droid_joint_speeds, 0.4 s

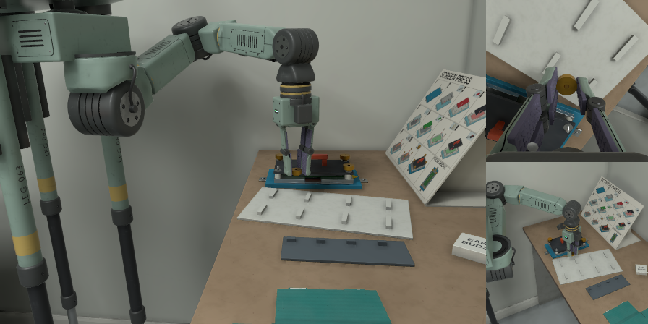R joints -92 110 83 126 69 83 -162, 567 161 81, 1 -1 -100, -79 -61 0, 23. Torso joints 605. Base. Camera 762 -627 339, -36 89 -29, 93 36 -4

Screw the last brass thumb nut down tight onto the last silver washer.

[-0.56, 0.02, -0.01, 0.06, -0.02, -0.02, -0.27, 0.87, 0.001, 0.000, 0.000, 0.000]
